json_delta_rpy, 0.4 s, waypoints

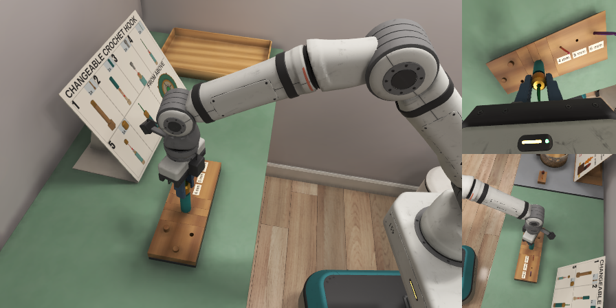R 684 -71 918, -1 0 -100, -47 -88 0, 25. Camera 620 448 1590, -5 -68 -73, -100 1 5

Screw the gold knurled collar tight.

{"arm": {"position": {"x": 0.3, "y": -0.8, "z": -0.4}, "rotation": {"roll": -0.3, "pitch": -0.3, "yaw": -51.0}, "grip": 0.00}}
